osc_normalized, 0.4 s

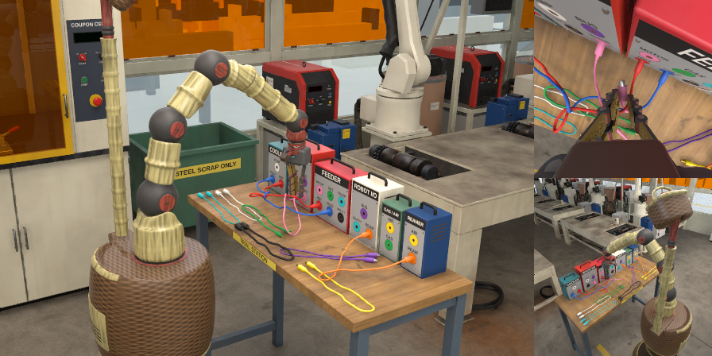R 614 88 120, 7 4 -100, 43 -90 0, 16. Base. Camera -619 -1742 958, 49 81 -34, 86 -51 1

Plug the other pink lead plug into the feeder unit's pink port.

[0.009, -0.030, 0.079, -0.008, -0.003, -0.416, 1.00, 0.000, 0.000, 0.000]
